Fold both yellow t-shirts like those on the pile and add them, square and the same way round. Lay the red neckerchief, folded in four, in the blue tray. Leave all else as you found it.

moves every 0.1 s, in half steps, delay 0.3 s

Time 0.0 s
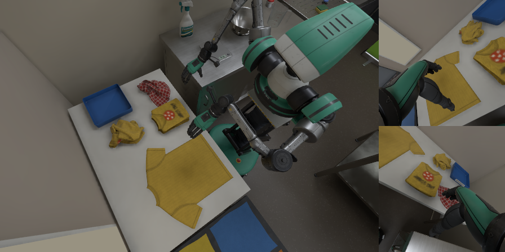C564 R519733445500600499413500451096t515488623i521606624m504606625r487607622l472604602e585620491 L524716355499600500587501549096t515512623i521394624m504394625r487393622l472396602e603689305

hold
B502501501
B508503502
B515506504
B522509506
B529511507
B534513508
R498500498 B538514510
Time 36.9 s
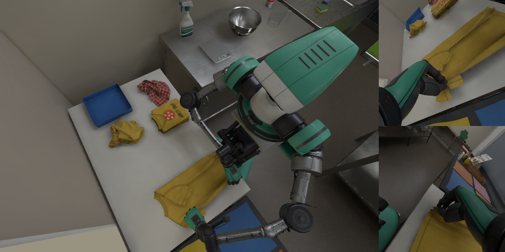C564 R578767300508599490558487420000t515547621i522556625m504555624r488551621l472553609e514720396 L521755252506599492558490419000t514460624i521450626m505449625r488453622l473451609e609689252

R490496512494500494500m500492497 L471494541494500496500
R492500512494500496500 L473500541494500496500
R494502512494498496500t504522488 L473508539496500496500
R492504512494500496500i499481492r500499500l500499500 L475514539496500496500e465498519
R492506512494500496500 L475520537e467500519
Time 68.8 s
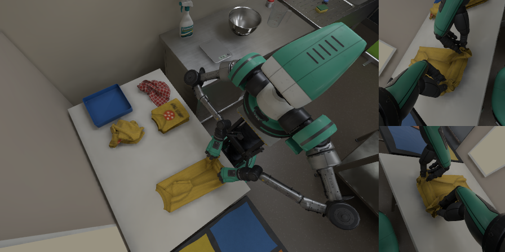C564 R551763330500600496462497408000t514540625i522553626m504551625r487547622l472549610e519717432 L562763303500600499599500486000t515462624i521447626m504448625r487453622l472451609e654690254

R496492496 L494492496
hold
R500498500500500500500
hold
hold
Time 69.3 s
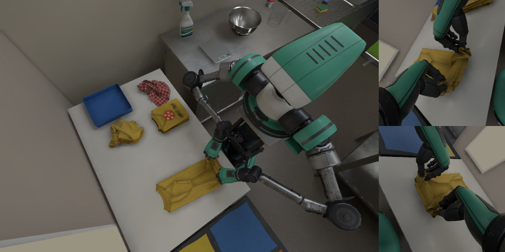C564 R549759328501600500456501410000t514540625i522553626m504551625r487547622l472549610e517715427 L560759302500600499599500485000t515462624i521447626m504448625r487453622l472451609e653688254

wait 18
R494488496 L496486498
R486474492 L488474494
R476460487 L478460489502502500500
R467452483 L469452483
R463450481 L465448481e484476495
R461454479 L463450481
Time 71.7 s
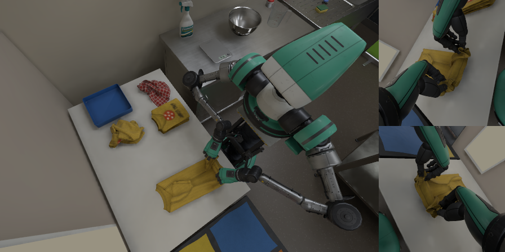C564 R547755327501600500456501410000t514540625i522553626m504551625r487547622l472549610e516713426 L558756301500600499599500485000t515462624i521447626m504448625r487453622l472451609e652687254

R457454477 L461454477
R453456476500502500500 L457458477
R451462474 L455462475
R449468472 L453468476500498500500
R447476470e491480484 L451478474
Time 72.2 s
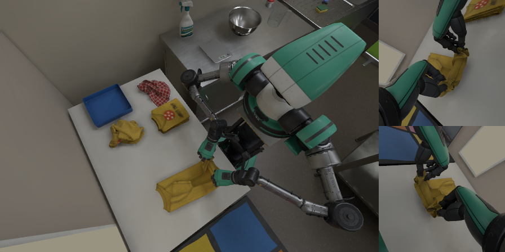C564 R536743321501600500456501410000t514540625i522553626m504551625r487547622l472549610e513707422 L549743296500600500599500484000t515462624i521447626m504448625r487453622l472451609e647682253

R447486470 L449484472
R443490470 L447490472
R441494470 L445494472
R443496470 L447498472e456496505
R445504470 L449502472500498502500e460496505
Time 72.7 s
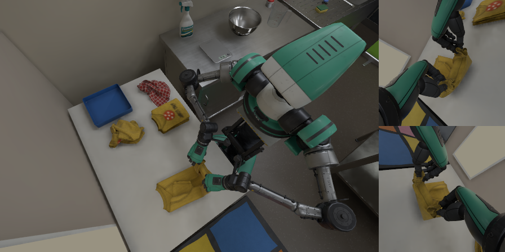C564 R524737314502600501456501410000t514540625i522553626m504551625r487547622l472549610e511704418 L537737289501600500599499485000t515462624i521447626m504448625r487453622l472451609e639681252

R445514472 L449512472
R445524472 L451524474
R447528472 L451530474
R451532474 L453534474
R453536476e505502478 L455536475
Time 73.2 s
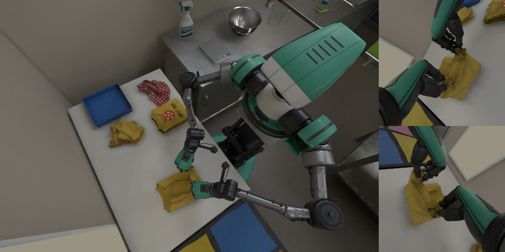C564 R508738305502600501456502410000t514540625i522553626m504551625r487547622l472549610e511703411 L522738281500600500599500486000t515462624i521447626m504448625r487453622l472451609e626681254

R453538476 L457536477
R455540475 L459540477498498500500
R457544477 L461544479
R457546479 L461544479
R459548479 L463544479
